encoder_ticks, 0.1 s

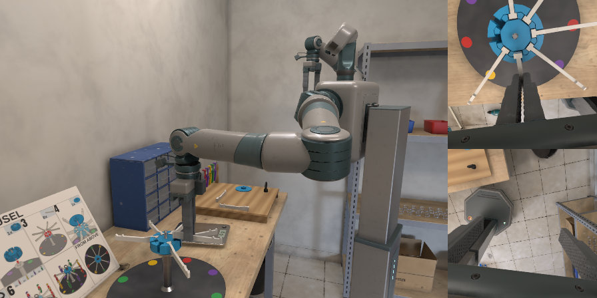R joints 135 67 -85 125 -46 115 -111, 337 -352 548, 0 0 -100, 0 -100 0, 128. L joints 106 121 -107 114 81 -91 18, 216 690 183, 0 0 -100, 40 -92 0, 5. Torso joints 891. Base. Camera -336 1221 571, 62 -76 -19, -78 -63 0
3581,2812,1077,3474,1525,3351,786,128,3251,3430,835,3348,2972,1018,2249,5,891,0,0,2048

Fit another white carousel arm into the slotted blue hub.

3581,2812,1077,3474,1525,3351,786,128,3251,3430,823,3345,2967,1030,2248,0,891,0,0,2048
